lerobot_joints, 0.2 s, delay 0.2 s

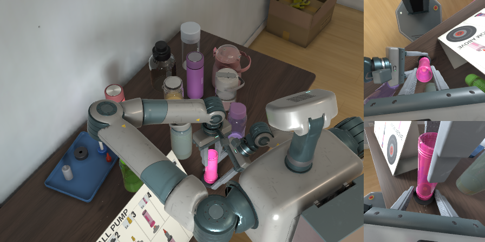R joints 17 31 -45 132 -131 71 -15, 407 12 767, 16 70 -69, 98 -21 0, 70. L joints 97 17 -103 128 -92 77 -68, 408 12 889, 0 0 -100, -3 100 0, 44. Torso joints 666. Base. Camera -386 584 2245, 56 -32 -76, -53 -85 -3
{"right_j1.pos": 16.6, "right_j2.pos": 30.7, "right_j3.pos": -45.3, "right_j4.pos": 131.7, "right_j5.pos": -131.1, "right_j6.pos": 71.2, "right_j7.pos": -14.7, "right_grip.pos": 55, "left_j1.pos": 96.7, "left_j2.pos": 16.9, "left_j3.pos": -102.8, "left_j4.pos": 127.7, "left_j5.pos": -91.9, "left_j6.pos": 77.5, "left_j7.pos": -68.2, "left_grip.pos": 34, "t1.pos": 665.6, "forward.pos": 0.0, "left.pos": 0.0, "turn_left.pos": 0.0}

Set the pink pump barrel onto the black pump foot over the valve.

{"right_j1.pos": 16.7, "right_j2.pos": 30.6, "right_j3.pos": -45.4, "right_j4.pos": 131.5, "right_j5.pos": -131.0, "right_j6.pos": 71.4, "right_j7.pos": -14.7, "right_grip.pos": 47, "left_j1.pos": 97.3, "left_j2.pos": 16.7, "left_j3.pos": -103.9, "left_j4.pos": 127.8, "left_j5.pos": -91.9, "left_j6.pos": 76.6, "left_j7.pos": -130.1, "left_grip.pos": 27, "t1.pos": 665.7, "forward.pos": 0.0, "left.pos": 0.0, "turn_left.pos": 0.0}
